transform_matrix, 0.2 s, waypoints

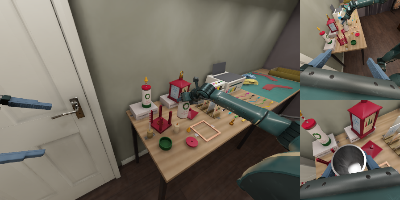R 594 -438 242, 75 -9 -66, -11 -99 2, 70. L 384 150 413, 24 -81 -54, -91 1 -42, 110. Base. Camera 113 -31 615, 79 -29 -54, -35 -94 0
right matrix: 0.655 -0.111 0.748 0.594 -0.060 -0.994 -0.094 -0.438 0.753 0.017 -0.657 0.242; gripper: 0.070
left matrix: -0.348 -0.906 0.242 0.384 -0.591 0.011 -0.806 0.150 0.728 -0.424 -0.539 0.413; gripper: 0.110
base: 0.000 0.000 0.000

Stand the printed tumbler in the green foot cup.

right matrix: 0.659 -0.041 0.751 0.555 -0.017 -0.999 -0.039 -0.404 0.752 0.013 -0.660 0.239; gripper: 0.060
left matrix: -0.347 -0.906 0.243 0.384 -0.592 0.011 -0.806 0.150 0.727 -0.424 -0.540 0.413
